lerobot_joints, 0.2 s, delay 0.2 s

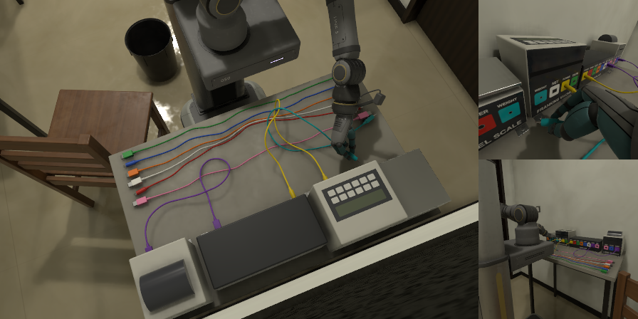R joints -97 80 -66 113 56 16 92, 498 189 52, 55 27 -79, 43 -90 -1, 0, tips 9 30 104, 13 48 106, 6 38 53. Torso joints 575. Base. Camera 732 -175 974, -34 9 -94, 37 93 -5
{"j1.pos": -96.6, "j2.pos": 79.7, "j3.pos": -65.8, "j4.pos": 112.5, "j5.pos": 56.3, "j6.pos": 16.3, "j7.pos": 92.3, "grip.pos": 1, "thumb_x.pos": 8.5, "thumb_y.pos": 29.9, "thumb_z.pos": 104.4, "index_x.pos": 13.2, "index_y.pos": 48.4, "index_z.pos": 106.0, "middle_x.pos": 5.5, "middle_y.pos": 37.6, "middle_z.pos": 52.5, "t1.pos": 575.4, "forward.pos": 0.0, "left.pos": 0.0, "turn_left.pos": 0.0}

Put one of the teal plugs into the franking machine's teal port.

{"j1.pos": -75.2, "j2.pos": 52.7, "j3.pos": -41.3, "j4.pos": 121.8, "j5.pos": 39.1, "j6.pos": -20.5, "j7.pos": 75.9, "grip.pos": 0, "thumb_x.pos": 12.5, "thumb_y.pos": 47.0, "thumb_z.pos": 98.4, "index_x.pos": 16.2, "index_y.pos": 31.3, "index_z.pos": 99.0, "middle_x.pos": 5.5, "middle_y.pos": 37.7, "middle_z.pos": 53.2, "t1.pos": 575.3, "forward.pos": 0.1, "left.pos": 0.1, "turn_left.pos": 0.0}
